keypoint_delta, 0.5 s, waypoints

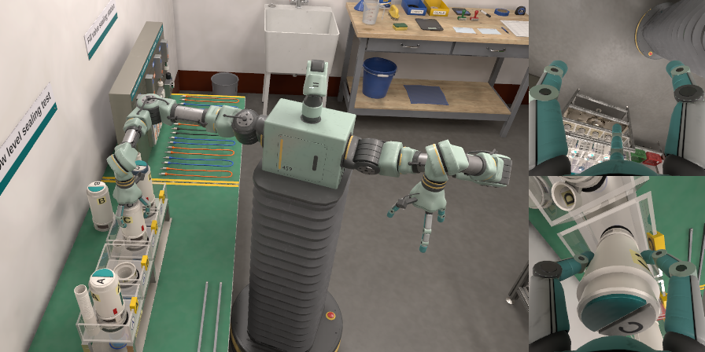R -420 1190 1220, 0 100 0, 63 0 -78, 74, tips 0 -43 146, 39 23 146, -39 24 146. L 471 921 939, 0 100 0, -82 0 57, 142, tips 0 82 147, 71 -41 147, -71 -41 147. Base. Camera 1447, 3 63 78, 100 -5 0

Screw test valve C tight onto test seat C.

R502502500539501504458501497t500540484i448471467m552470468 L500500500 B500500500
